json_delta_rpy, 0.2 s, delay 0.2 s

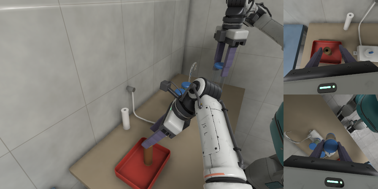R 360 -126 286, 0 0 -100, -55 84 0, 54. L 532 199 130, 56 4 -83, 7 -100 0, 72. Base. Camera 372 557 549, 40 -75 -53, -89 -46 -2

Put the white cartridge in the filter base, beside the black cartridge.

{"right": {"grip": 0.35}, "left": {"position": {"x": 40.2, "y": -26.0, "z": 4.1}, "rotation": {"roll": -0.4, "pitch": -0.9, "yaw": -1.7}}}
